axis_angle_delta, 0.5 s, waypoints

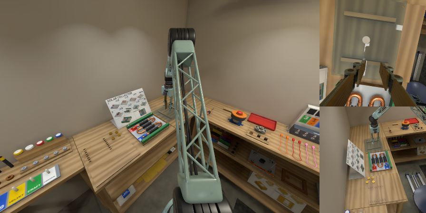R 678 -611 118, -1 2 -100, -100 -1 1, 45. Base. Camera 43 147 759, 60 -60 -53, -71 -71 0

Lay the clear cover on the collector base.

position: 3.3 -8.1 -0.1; rotation: -0.84 -0.42 0.35 1.4
base: 0.0 0.0 0.0
